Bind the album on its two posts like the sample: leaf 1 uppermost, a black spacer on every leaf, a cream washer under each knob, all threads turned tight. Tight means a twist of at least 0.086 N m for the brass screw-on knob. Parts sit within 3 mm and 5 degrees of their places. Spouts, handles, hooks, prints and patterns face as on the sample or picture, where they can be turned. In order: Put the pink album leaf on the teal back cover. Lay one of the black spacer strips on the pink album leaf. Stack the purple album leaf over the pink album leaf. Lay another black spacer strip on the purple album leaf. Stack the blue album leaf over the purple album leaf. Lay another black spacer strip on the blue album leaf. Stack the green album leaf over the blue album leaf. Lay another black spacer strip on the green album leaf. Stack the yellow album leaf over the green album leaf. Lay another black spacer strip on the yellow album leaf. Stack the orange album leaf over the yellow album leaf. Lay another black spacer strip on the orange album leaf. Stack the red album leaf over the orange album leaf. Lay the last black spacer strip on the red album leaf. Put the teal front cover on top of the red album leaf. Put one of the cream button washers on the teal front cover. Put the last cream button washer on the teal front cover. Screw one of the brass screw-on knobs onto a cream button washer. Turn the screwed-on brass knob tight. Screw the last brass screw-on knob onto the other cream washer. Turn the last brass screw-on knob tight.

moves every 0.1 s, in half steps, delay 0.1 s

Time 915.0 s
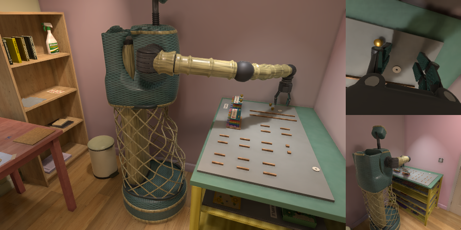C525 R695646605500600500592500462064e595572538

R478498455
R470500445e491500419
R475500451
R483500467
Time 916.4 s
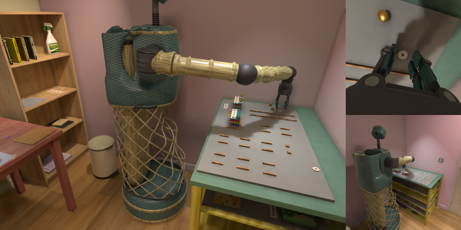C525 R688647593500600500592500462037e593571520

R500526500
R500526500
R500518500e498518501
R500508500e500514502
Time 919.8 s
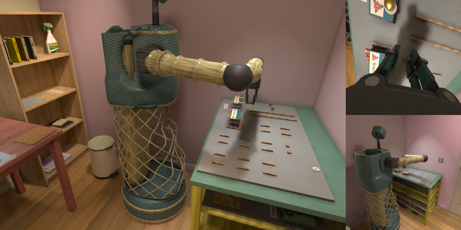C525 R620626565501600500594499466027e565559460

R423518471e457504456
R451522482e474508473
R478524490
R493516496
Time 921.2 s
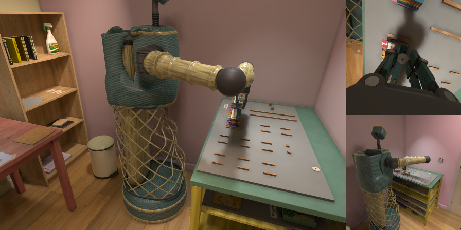C525 R606631559500600500594500467027e556560450

R500500500
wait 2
R500502500
R500506500
R500508500
R500508500
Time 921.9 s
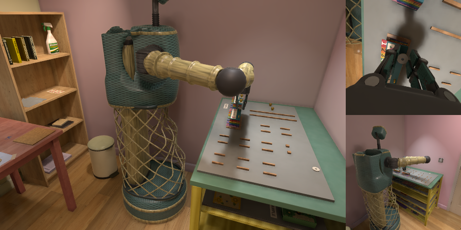C525 R606632559500600500594500467027e556561450

R500510500
R500510502e500510500
R500510502e500510500
R500510500e500506500
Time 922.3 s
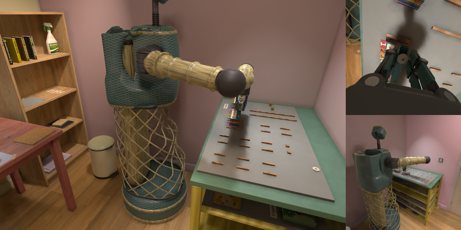C525 R606634559500600500594500467027e556562450

R500510500e500506500
R500508500e500508502
R500506500
hold
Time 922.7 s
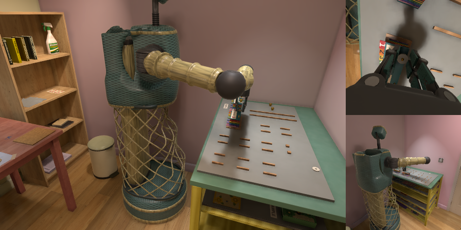C525 R606636559500600500594500467027e556564450

R500498500
hold
hold
hold
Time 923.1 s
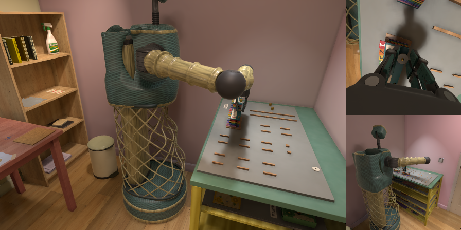C525 R606636559500600500594500467027e556563450

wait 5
R500500502
hold
hold
R498504501
R498506501
hold
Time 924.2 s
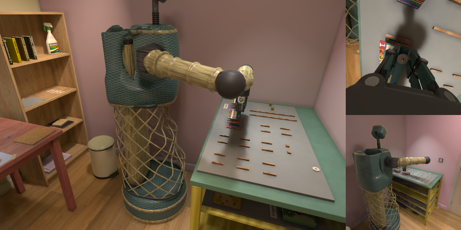C525 R606636559500600500594500467027e556563450

hold
R500500500500500500513
hold
hold
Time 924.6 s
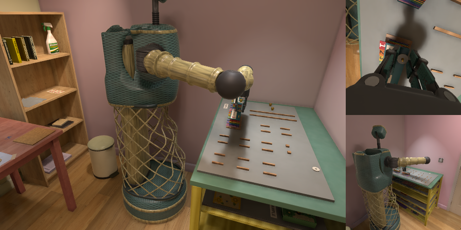C525 R606637559500600500594500467031e556563450

hold
R500498500
R502486500
R503472495
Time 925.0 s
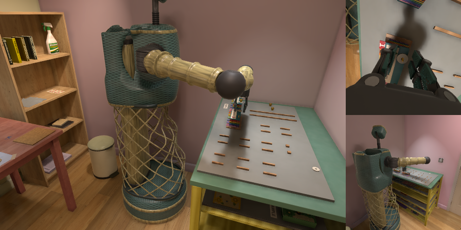C525 R606636559500600500594500467040e556563450

R507458479
R514454460e477478478
R527466434e465486469
R536484414e456494462
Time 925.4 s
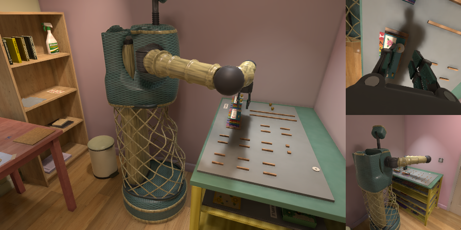C525 R609628553500600500594500467040e553559447

R541494403e452496461
R539500400e453500464
R540500399e454500468
R542500399e460500471
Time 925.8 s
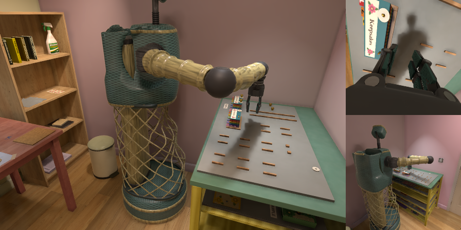C525 R616627535500600501594500467040e543558439

R542500399e465500477
R541500401e468500480
R542498399e471498483
R541498401e477498486
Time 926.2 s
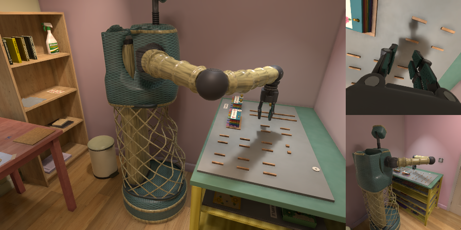C525 R626627510500600501594501467040e534558433

R542498399e482500489
R541500401e484500490
R541500401e489500493
R541498401498502500500e493500496
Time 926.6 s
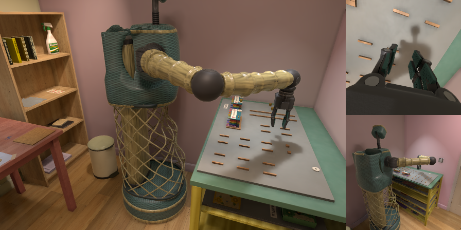C525 R635627488500600501594501467040e530558431

R541498401e498500500
R541498401e502500500
R542498399e505500503
R542500399e511500507
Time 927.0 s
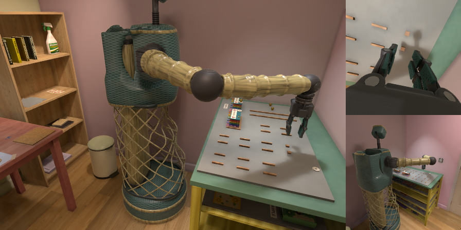C525 R644627466499600501594501466040e529558430

R541504401e516506510
R540510405
R534526420
R530542437
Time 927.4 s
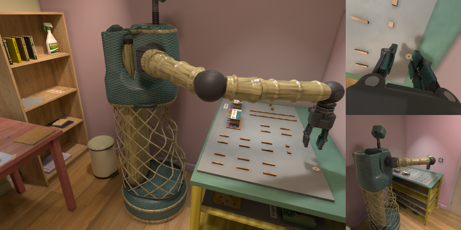C525 R653629444499600501594501466040e533559432

R521562456e521532514
R513572474e512536511
R505562489e511530507
R502536499
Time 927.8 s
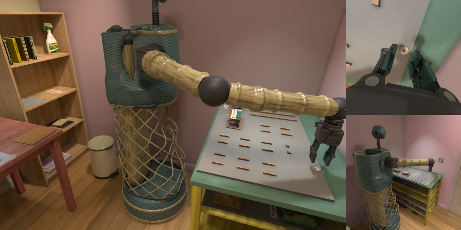C525 R657641435499600501594501466040e537565436

R500520506
hold
hold
R500498502
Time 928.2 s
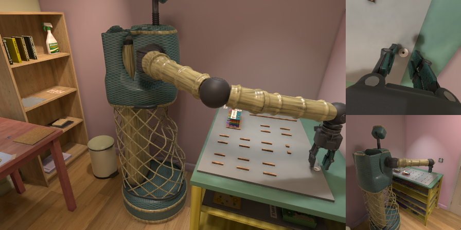C525 R657646435500600500594500466040e538567436

hold
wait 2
R500496502
hold
hold
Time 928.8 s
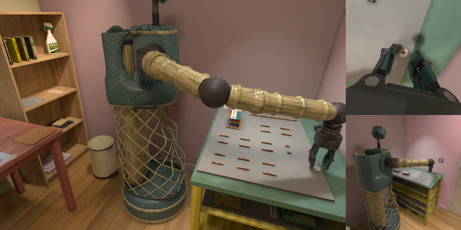C525 R657645435500600500594500466040e538567436

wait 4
R500506502500500500495
R501514504
R501522504
R501526502
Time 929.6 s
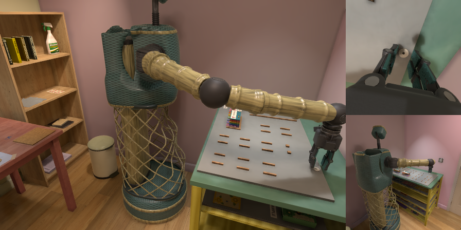C525 R657647435500600500594500466035e538567436

R500522500
R498516501
R498508501
hold
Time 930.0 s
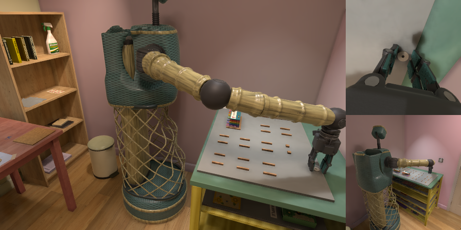C525 R657652435500600500594500466035e539569437

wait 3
R500502500
hold
hold
R500502500500500500481
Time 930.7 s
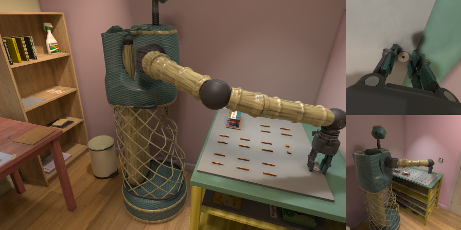C525 R657652435500600500594500466035e539569437

hold
hold
hold
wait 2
R500488502
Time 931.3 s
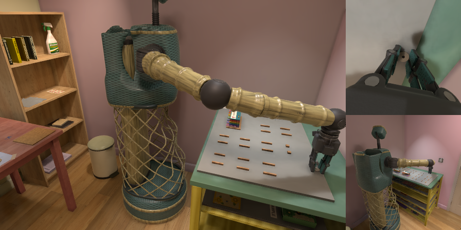C525 R657652435500600500594500466024e539569437

R500472502e491494496
R500442502e489482493
R497420505e492470492
R492412515
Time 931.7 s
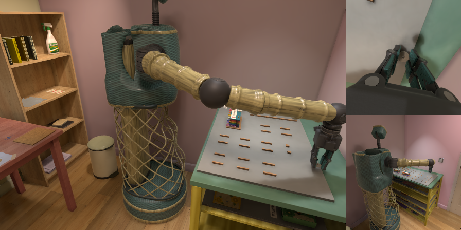C525 R657646435500600500594500466024e538567436

R485420525
R476438539
R468456556e469482482
R457478574e466496479
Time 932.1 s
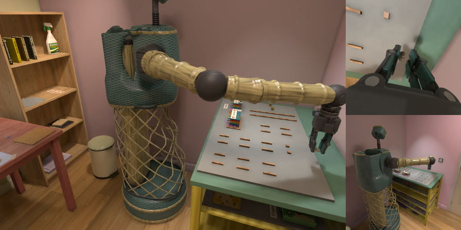C525 R653629442500600500594500466024e534559433

R449490588e464500481
R446498594
R443500595
R443500595
